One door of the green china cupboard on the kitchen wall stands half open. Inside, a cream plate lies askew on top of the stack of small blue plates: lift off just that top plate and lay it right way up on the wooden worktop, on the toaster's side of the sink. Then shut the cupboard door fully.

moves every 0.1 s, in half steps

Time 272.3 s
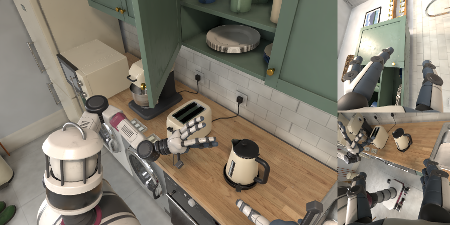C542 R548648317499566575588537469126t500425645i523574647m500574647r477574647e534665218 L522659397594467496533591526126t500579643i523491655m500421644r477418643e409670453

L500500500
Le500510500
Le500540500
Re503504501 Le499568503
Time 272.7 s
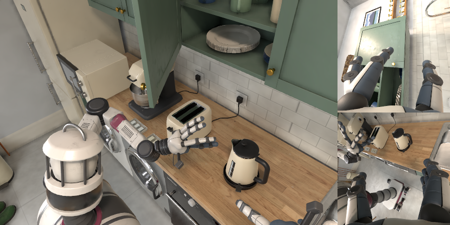C542 R548648317499566575588537469126t500425645i523574647m500574647r477574647e534665218 L522659396594467496533591526126t500579643i523491655m500421644r477418643e409673454

Le499582498
Le502584492
Le502584490
Le505582484
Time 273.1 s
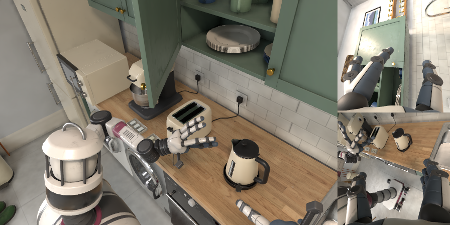C542 R548648317499566575588537469126t500425645i523574647m500574647r477574647e535665218 L521659397594467496533591526126t500579643i523491655m500421644r477418643e409690453

Le508586477
Le511582474
Le511582469
Le513578466
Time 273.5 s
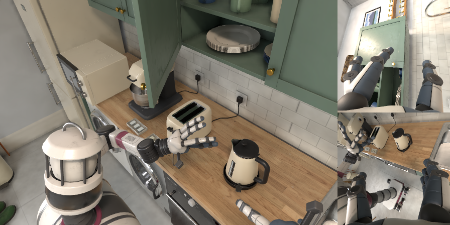C542 R548648317499566575588537469126t500425645i523574647m500574647r477574647e535665218 L521659397594467496533591526126t500579643i523491655m500421644r477418643e411708448

Le515576460
Le517568459
hold
hold
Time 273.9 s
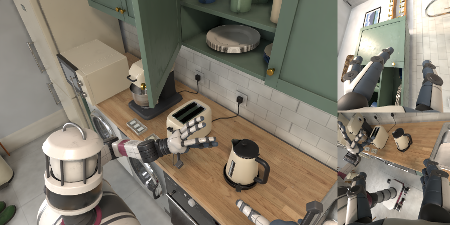C542 R548648317499566575588537469126t500425645i523574647m500574647r477574647e535665218 L521659397594467496533591526126t500579643i523491655m500421644r477418643e413720441

hold
hold
L508502511498490496500e509504495
L517502523499482494500e517510489
L522500533499474489500e525522480
